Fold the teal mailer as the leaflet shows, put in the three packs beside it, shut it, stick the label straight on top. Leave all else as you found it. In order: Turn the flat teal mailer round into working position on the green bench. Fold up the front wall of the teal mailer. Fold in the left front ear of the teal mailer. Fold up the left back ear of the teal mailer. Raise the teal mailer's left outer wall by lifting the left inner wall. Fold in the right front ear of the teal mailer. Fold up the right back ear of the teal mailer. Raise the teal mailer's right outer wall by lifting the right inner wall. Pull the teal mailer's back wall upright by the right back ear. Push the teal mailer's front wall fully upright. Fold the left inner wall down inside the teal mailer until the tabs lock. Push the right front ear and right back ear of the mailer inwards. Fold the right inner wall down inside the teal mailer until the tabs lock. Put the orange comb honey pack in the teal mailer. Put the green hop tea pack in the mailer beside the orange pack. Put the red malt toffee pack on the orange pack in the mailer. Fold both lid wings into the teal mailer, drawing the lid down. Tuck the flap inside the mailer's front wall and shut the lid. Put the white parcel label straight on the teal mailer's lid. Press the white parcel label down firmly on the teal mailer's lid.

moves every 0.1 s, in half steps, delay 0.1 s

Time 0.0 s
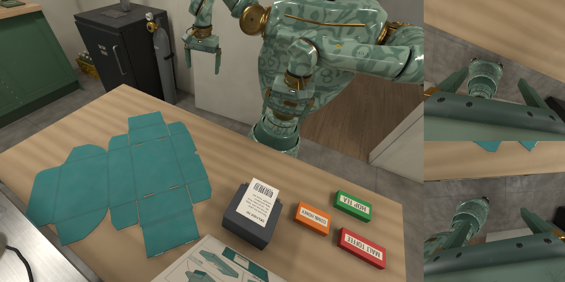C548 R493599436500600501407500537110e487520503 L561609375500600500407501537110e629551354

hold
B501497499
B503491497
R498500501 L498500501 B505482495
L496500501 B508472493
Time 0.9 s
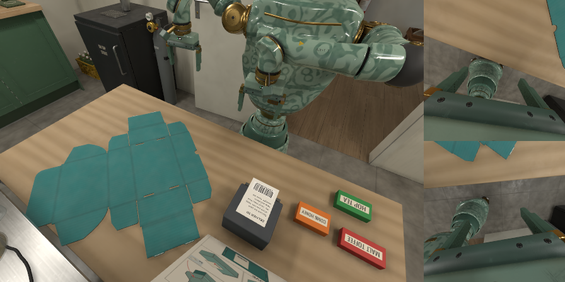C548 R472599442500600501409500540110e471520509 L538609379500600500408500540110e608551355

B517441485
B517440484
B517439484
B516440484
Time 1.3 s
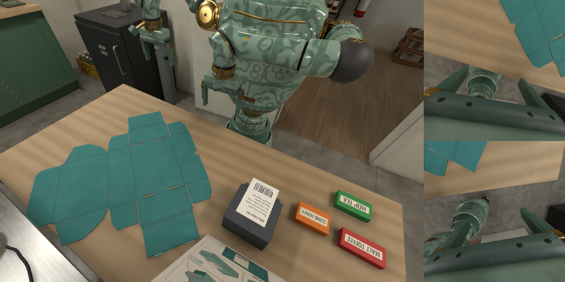C548 R444599452501600501411500545110e447520519 L506609385500600500410501544110e577551358

B516442484
B515446485
B514451487
B512457489
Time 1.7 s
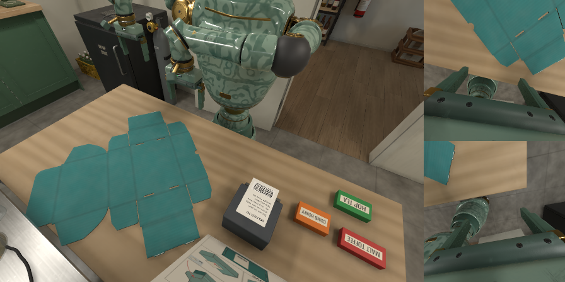C548 R417599463501600501413500549110e423520530 L477609393501600500413501549110e545551363

B510465491
B508474493
B505483495
B502491498
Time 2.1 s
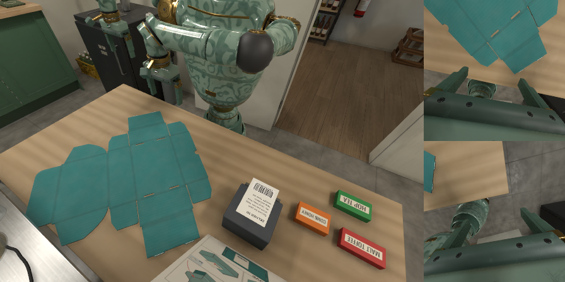C548 R403599469501600501414500551110e408520537 L460609398501600499414501551110e526551367

hold
hold
hold
hold
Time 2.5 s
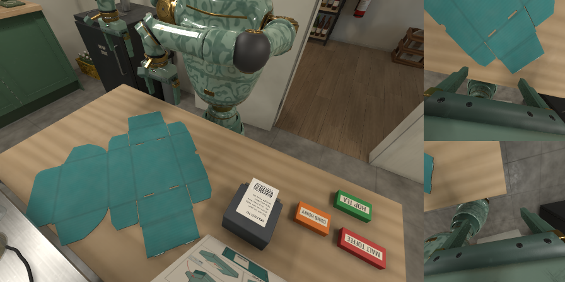C548 R402599470501600501414500551110e406520538 L459609399500600500414501551110e523551367

hold
hold
hold
hold
R504500499499502498500
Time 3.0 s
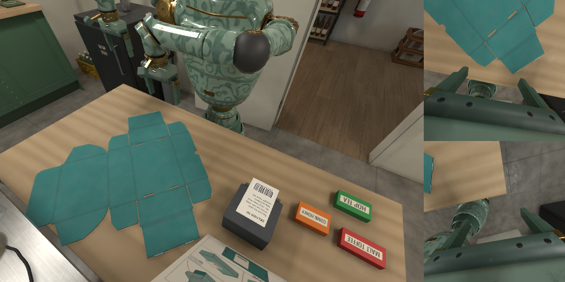C548 R402599470501600501414500551110e406520538 L459609399500600500414501551110e523551367

R508500493496506495500
R513502487490512491500e498508505
R519502481488518485500e496512508
R525500474485522482500e492518507
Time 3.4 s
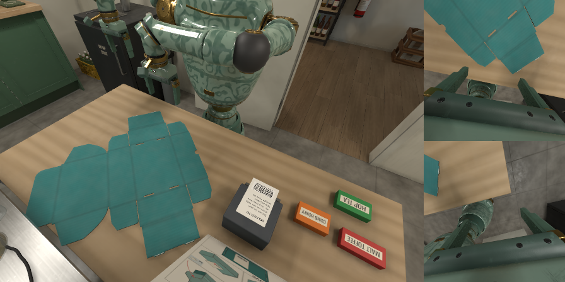C548 R404599468506600496418507557110e406521538 L459609399500600500414501551110e523551367

R528498465481528477500e491522510
R532496459479534469500e489526510
R536490452479538463500e486532509
R539482442479544457500e484536508
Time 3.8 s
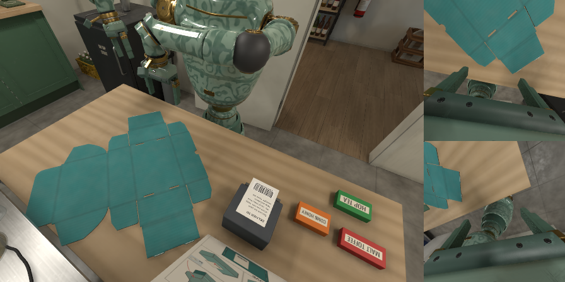C548 R410599459523595479437531571110e404526540 L459609399500600500414501551110e523551367

R537474436479550450500e482540510
R535466431478554444500e482544508
R530454426480558435500e481548507
R520444423483560426500
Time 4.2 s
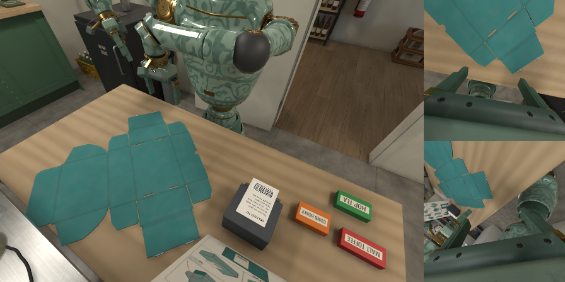C548 R418592445544576452485558580110e400534542 L459609399500600500414501551110e523551367

R509438421488560417500
R498432420492562410500
R483430421498562401500
R469434424503560391500e474562481
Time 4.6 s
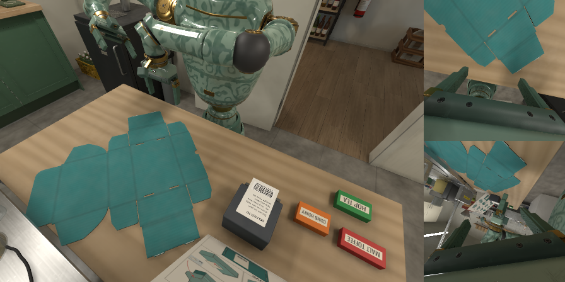C548 R419578428553540425558548566110e395546541 L459609399500600500414501551110e523551367

R457444426506556384500e474566479
R445460428513552379500e473562471
R440478430519546373500
R442500431524542369500
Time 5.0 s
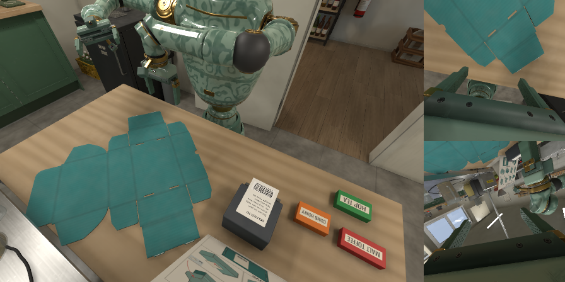C548 R409568412537505407589472534110e389559536 L459609399500600500414501551110e523551367

R449526431531540369500
R457548432538536366500
R476568436543534367500e480538435
R496586444550534370500e482530430
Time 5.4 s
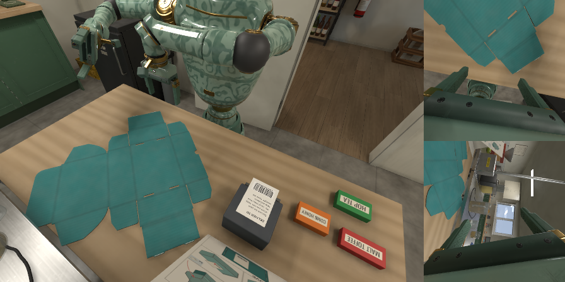C548 R399575397514505401524403498110e384570525 L459609399500600499414501551110e523551367

R514592455555534377500e485522431
R527594469556534387500e488514434
R535586484558536398500e492506439
R533572497558540410500e494498445
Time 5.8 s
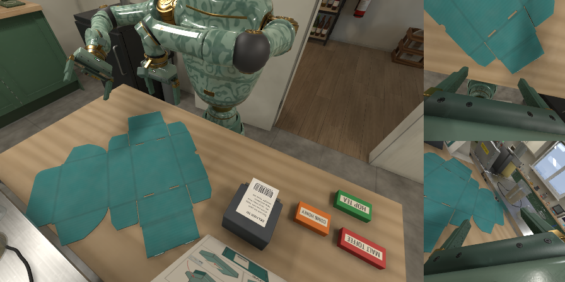C548 R402595387509538408436431466110e380575510 L459609399500600500414501551110e523551367

R530558509556544423500e495490449
R522548516553546433500e496484453
R516536522552548442500e496480463
R512526528551550451500e497478467
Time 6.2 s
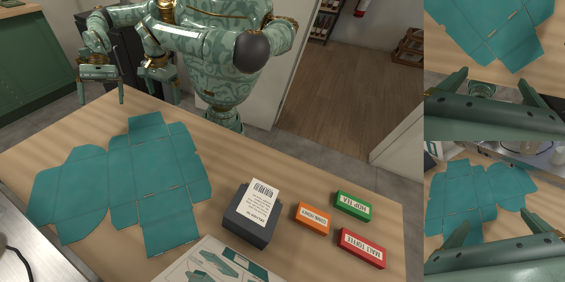C548 R408608389512567427403493478110e379573499 L459609399500600500414501551110e523551367

R510518530547552458500
R507510532545552465500
R503504533541552473500
R501500534539552478500
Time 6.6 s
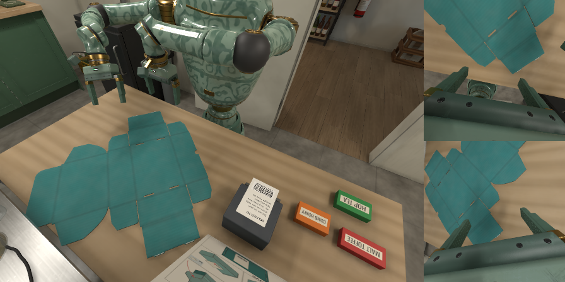C548 R410611395512586450405525519110e379569492 L459609399500600500414501551110e523551367

R499496534536550483500
R499490534533546486500
R498488532531544491500
R498486530528540495500
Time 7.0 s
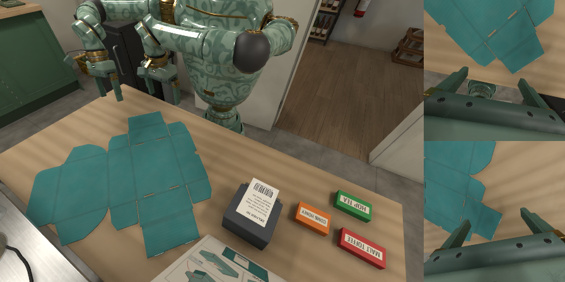C548 R409610403509595470423526559110e379563488 L459609399500600500414501551110e523551367

R495484529525538498500
R497484527523534498500e504482486
R497484522520532502500e502488489
R495484521516528503500e504484488
